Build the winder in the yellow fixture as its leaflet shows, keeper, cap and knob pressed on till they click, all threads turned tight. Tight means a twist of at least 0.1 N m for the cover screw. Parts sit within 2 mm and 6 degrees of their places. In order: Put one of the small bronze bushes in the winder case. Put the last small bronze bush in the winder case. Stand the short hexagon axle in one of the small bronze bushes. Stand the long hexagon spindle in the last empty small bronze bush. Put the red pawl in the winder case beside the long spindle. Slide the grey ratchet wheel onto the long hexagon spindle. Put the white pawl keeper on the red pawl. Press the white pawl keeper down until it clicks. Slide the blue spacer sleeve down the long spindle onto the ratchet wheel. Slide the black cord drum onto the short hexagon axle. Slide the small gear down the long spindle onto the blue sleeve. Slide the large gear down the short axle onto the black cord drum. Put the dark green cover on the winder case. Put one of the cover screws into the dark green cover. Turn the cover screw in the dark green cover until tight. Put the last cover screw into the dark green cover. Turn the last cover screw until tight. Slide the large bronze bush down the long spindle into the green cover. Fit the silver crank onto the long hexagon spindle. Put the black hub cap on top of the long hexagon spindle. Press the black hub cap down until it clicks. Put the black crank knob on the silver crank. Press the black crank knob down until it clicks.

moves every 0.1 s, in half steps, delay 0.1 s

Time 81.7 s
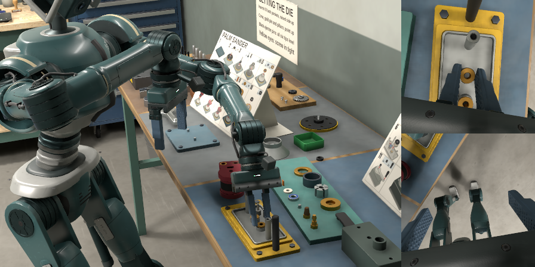C523 R474643589501600500461500408110e423600535 L523700581507590457401500485025e499637677

hold
L501486502
L503464501500496500500
L514442508498492501500
L531424522500488500500
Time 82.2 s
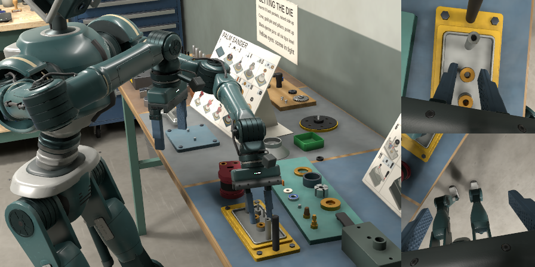C523 R474643589500600500461500408110e423600535 L523698581507590457401500484030e500636677

L550422538500484500497
L565432548499482498500
L573448560497480499500
L578460568498480501500
L578470573500480500500
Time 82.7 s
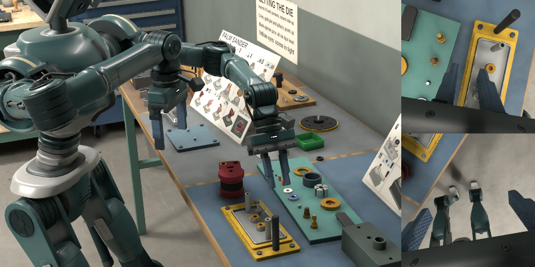C523 R474643589501600500461500408110e423600535 L539678594515589458405500467027e506625690

L578474575500478500500
L573482580500478500500
L572486586500478500500
L568490588500478500500
L567492589499476498500
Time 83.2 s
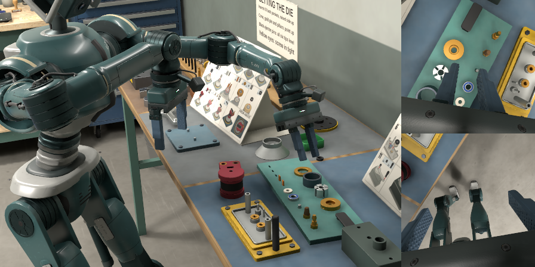C523 R474643589501600500461500408110e423600535 L558673614522589461413500451027e507623700

L562492592499476498500
L559492595499476498500
L556494597500478500500
L551494597500476500500
L546494600500476500500
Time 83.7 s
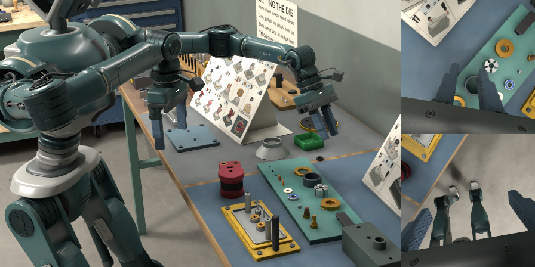C523 R474643589501600500461500408110e423600535 L575671640531589466426500433027e507622714

L542496602499476498500
L540496606501476497500e489490553
L535496606502474499500
L531494607500474500500
L528498609500476500500
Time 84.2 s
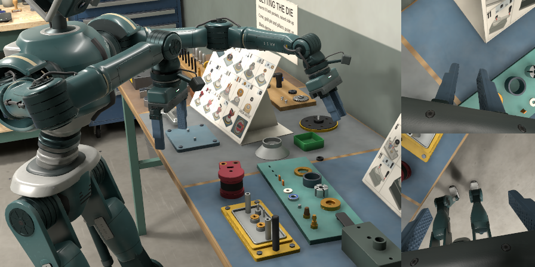C523 R474643589501600500461500408110e423600535 L587669671539589475446501416027e504620731

L524498611499476498500
L519498609499476498500
L512496610502476499500
L510496610502476499500
L506496612499476498500
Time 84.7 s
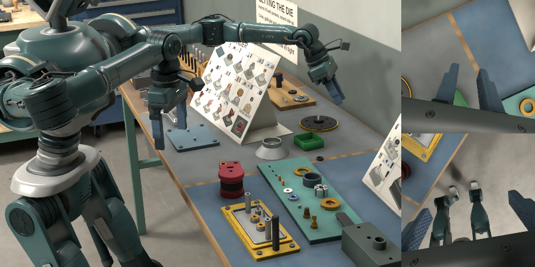C523 R474643589500600500461500408110e423600535 L592668701545588485466501406027e499620743

L503498614499476498500
L497500612500476500500
L494500610500476500500
L490500612502476499500
L486500612502478499500
